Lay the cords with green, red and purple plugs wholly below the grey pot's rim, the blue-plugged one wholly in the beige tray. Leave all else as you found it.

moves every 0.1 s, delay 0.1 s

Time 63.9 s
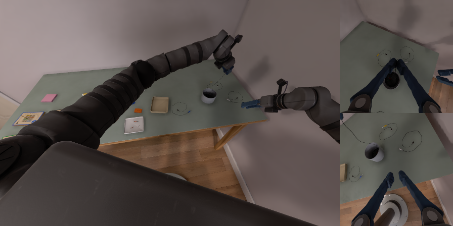C554 R606626355479581554597524501016e643577239 L583601396554574540549511414003e471565341

L445527502497501502500e448520506
L451527525
L471526545498500502500
L493527554498500502500
L520526549
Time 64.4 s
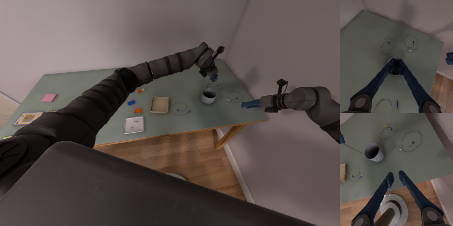C554 R606626355479581554597524501016e644577239 L565613399553576537548509413003e456574343

L541526535500500502500
L552526510500499502500
L552525487
L532528468500499502500
L507533460500500502500
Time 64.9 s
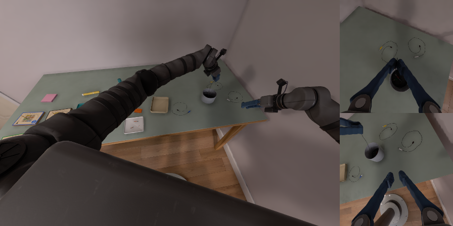C554 R606627355479581554597524501016e643577239 L579623408551578535548508413003e477572337

L480541472498500503500
L465547488497500504500
L468550501496500504500
L480550505496501504500
L491544503497501503500
